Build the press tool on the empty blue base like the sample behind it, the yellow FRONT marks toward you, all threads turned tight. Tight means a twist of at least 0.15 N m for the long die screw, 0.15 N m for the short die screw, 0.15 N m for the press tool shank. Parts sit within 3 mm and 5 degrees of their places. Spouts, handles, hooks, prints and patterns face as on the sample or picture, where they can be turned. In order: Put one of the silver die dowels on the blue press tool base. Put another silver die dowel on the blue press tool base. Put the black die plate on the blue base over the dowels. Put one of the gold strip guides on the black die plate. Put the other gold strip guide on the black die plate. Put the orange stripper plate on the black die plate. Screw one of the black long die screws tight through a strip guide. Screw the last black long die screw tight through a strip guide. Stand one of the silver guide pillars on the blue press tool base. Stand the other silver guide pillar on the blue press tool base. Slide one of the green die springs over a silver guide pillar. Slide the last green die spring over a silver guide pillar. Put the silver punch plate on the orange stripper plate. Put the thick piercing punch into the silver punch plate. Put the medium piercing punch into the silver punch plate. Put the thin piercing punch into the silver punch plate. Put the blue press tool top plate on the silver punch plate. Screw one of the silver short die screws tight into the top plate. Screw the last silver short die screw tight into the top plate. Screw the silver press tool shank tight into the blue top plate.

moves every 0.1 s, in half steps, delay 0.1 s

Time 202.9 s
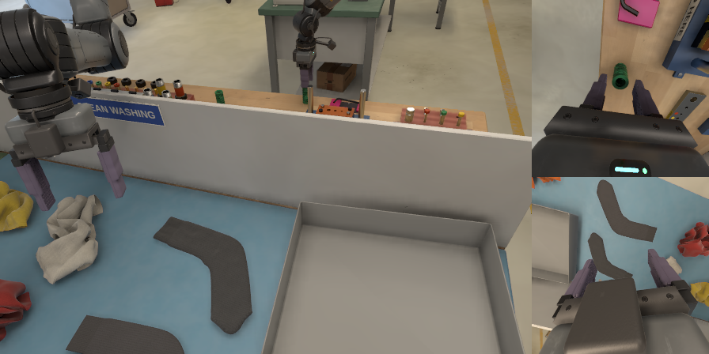C541 R425586345504597476401500484094e406566441 L524660559501600500466500406047e578549524

L498510501
L498510501
L500512500501500502500
L500512500
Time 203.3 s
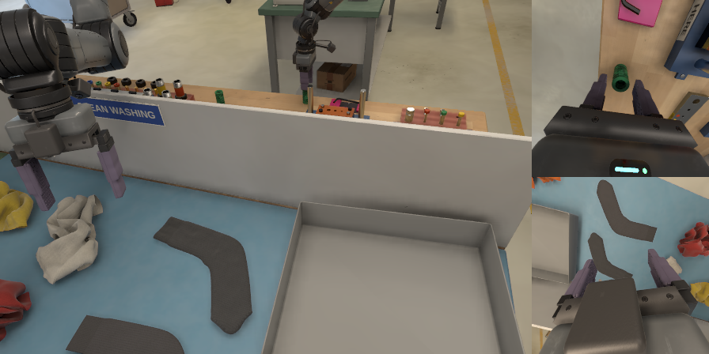C541 R425586345504597476401500484094e406566441 L524663560500600500466500406047e577550525

L500510497
L500510500
L500512500
L500512500
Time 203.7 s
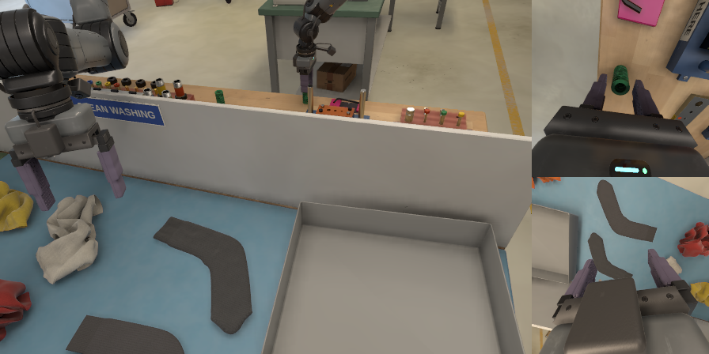C541 R425586345504597476401500484094e406566441 L524665560500600500466500406047e576551524

L500510500
L500508500
L500506500
L500504500
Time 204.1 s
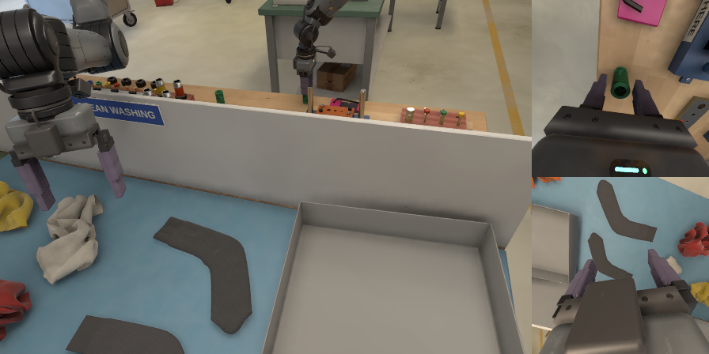C541 R425586345504597476401500484094e406566441 L524667559500600500466500406047e575552524

hold
hold
L498500501500500500460
L500500500500500500460
L500500500500500500460
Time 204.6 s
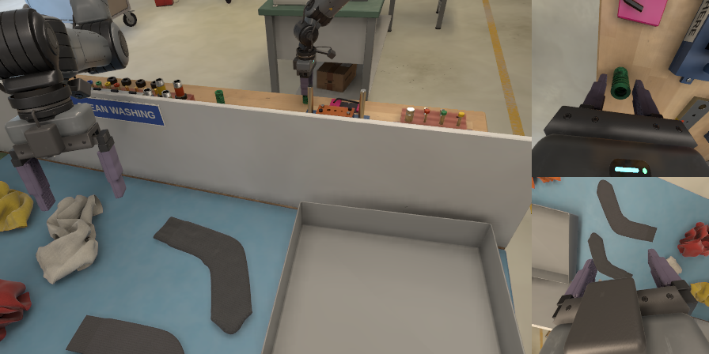C541 R425586345504597476401500484094e406566441 L524668560500600501466500406047e575552525

hold
hold
L500500500500500500463
hold
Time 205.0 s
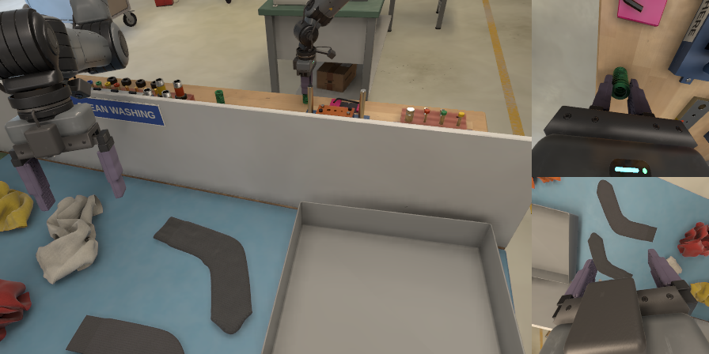C541 R425586345504597476401500484094e406566441 L524668559500600500466500406030e575552525

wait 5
L503490498
L508478491
L520464474
L531454458
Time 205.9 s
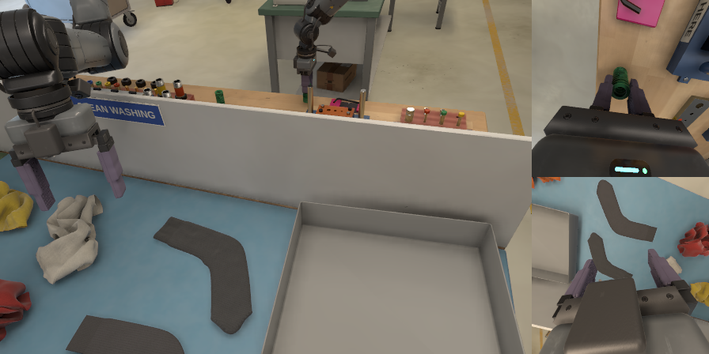C541 R425586345504597476401500484094e406566441 L525665559500600501466501406030e577550524

L542448446e553446471
L547444440
L547442434
L549442433
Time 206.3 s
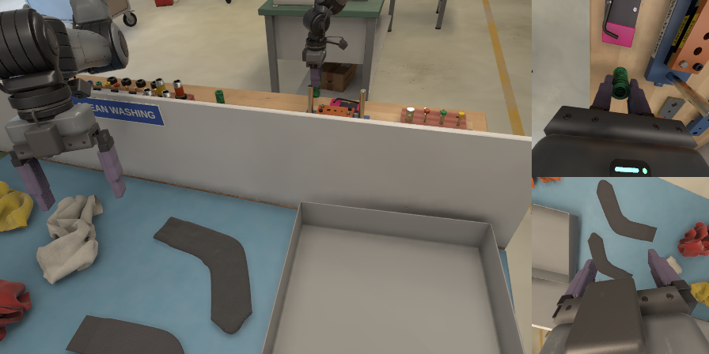C541 R425586345504597476401500484094e406566441 L533654547500600501466501406030e588538518

L551444432
L551444432
L551442432
L552442433
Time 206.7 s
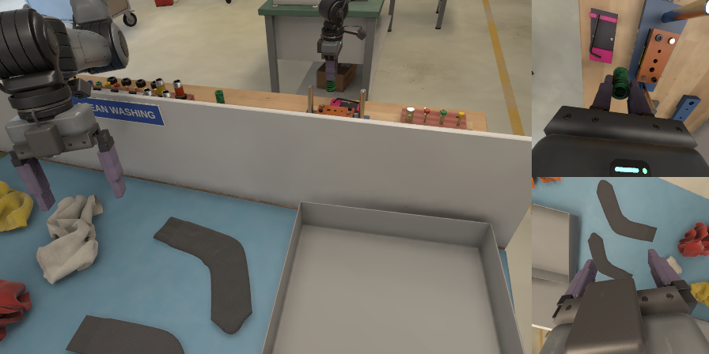C541 R425586345504597476401500484094e406566441 L544641532500600501466501406030e598518516

L552444433
L549446433
L547454434
L546466438
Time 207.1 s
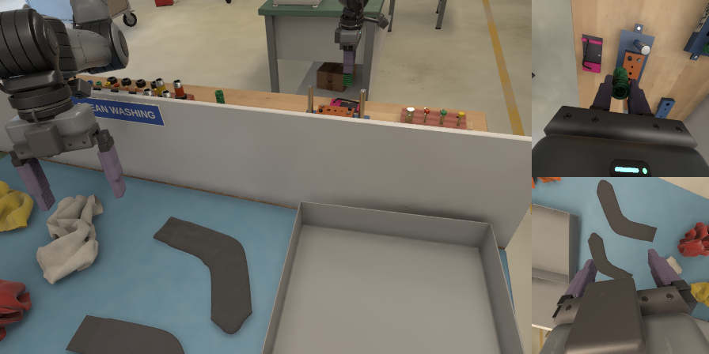C541 R425586345504597476401500484094e406566441 L555629518500600500466500406030e602497517

L536488451
L525506467
L514514482
L507516492
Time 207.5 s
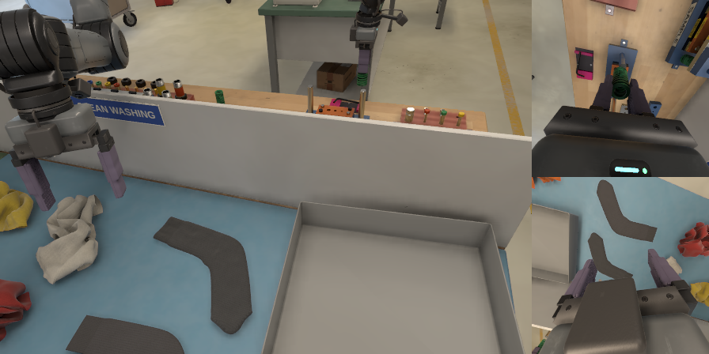C541 R425586345504597476401500484094e406566441 L563625507500600501466500406030e602489518

L500512497
L500506500
hold
hold
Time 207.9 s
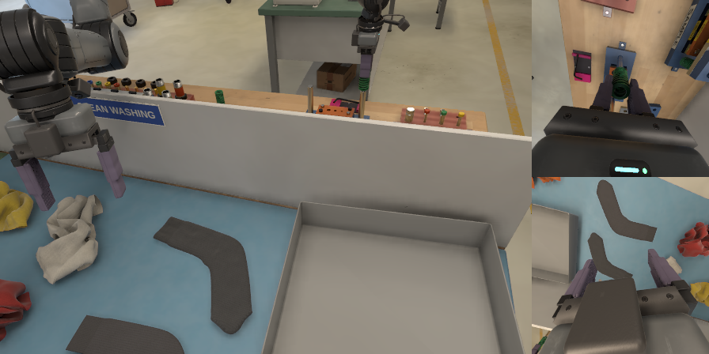C541 R425586345504597476401500484094e406566441 L564628506500600500466500406030e602492517

hold
L500504500
L500510500
L498512501
L498510501
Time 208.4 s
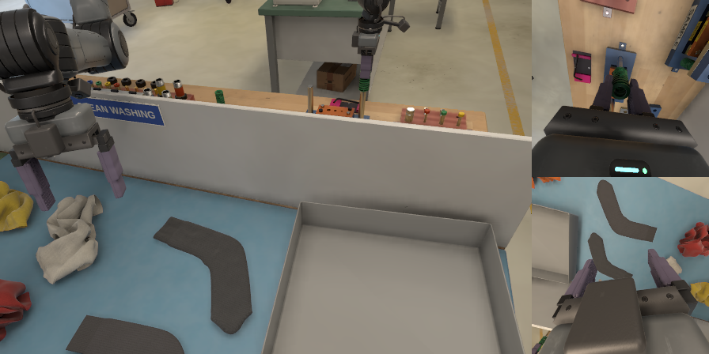C541 R425586345504597476401500484094e406566441 L564629506500600501466500406030e602493517

L500506500
L502502499
hold
L500500500
